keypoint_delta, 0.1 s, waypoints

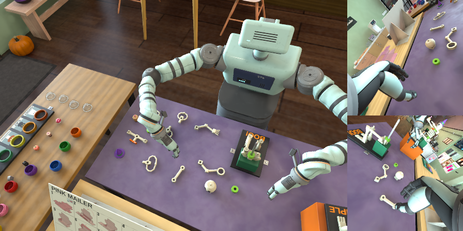R -71 943 457, -1 100 0, 72 0 -70, 21, tips 13 22 105, 18 56 106, 4 56 106. L 328 945 278, 0 100 0, 86 0 51, 37, tips 13 -15 105, 17 -65 106, 3 -65 105. Base. Camera 1098, -6 82 56, 100 7 0

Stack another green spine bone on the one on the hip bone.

R500500498498501505504501499t500500500i500500500m500500500 L487511505505499504495499497t500504500i500497500m500497500 B500501500
